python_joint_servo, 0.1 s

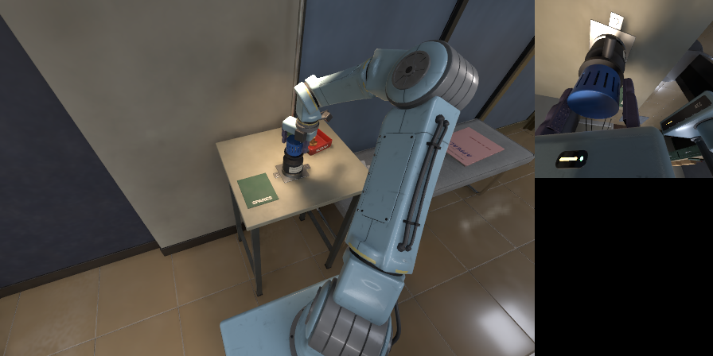R joints 49 43 47 99 -55 64 -126, 554 -169 129, 0 0 -100, -85 -52 0, 72. Torso joints 474. Base. Camera 14 157 680, 63 -23 -75, -35 -94 0
arm.servo_j([0.860, 0.750, 0.813, 1.732, -0.957, 1.114, -2.207])
arm.gripper.move(0.072)
torso.move(0.474)
base.move(0.000, 0.000, 0.000)

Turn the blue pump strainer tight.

arm.servo_j([0.881, 0.788, 0.859, 1.696, -1.014, 1.161, -2.475])
arm.gripper.move(0.066)
